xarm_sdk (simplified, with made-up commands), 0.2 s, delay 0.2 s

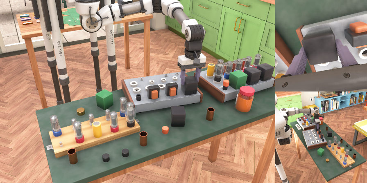R 728 253 114, 1 0 -100, -28 -96 0, 57. Base. Camera 1504 -473 729, -73 42 -54, 51 86 -1
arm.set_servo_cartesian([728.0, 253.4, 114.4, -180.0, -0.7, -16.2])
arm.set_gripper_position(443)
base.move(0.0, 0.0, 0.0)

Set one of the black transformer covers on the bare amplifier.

arm.set_servo_cartesian([728.1, 253.5, 113.3, -180.1, -0.2, -16.3])
arm.set_gripper_position(528)
base.move(-0.1, 0.0, 0.0)
